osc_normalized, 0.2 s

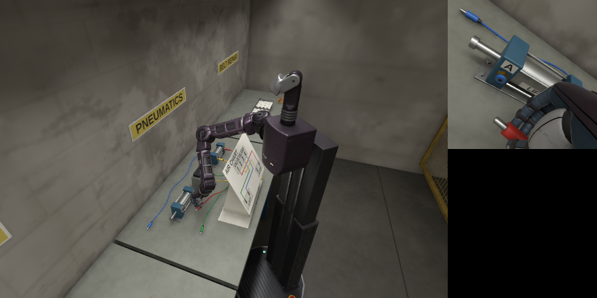R 411 -201 94, -9 16 -98, 52 -84 -18, 11, tips 13 28 105, 20 51 105, 5 52 105, -8 36 47, -18 35 42. Base. Camera 631 725 1132, -31 -77 -56, -93 38 0

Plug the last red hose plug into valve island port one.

[-0.083, -0.155, 0.137, 0.046, 0.025, -0.223, 1.00, 0.000, 0.000, 0.000, 0.000, 0.000, 0.000, 0.000, 0.000, 0.000, 0.000, 0.000, 0.000, 0.000, 0.000, 0.000, 0.000, 0.000, 0.000]
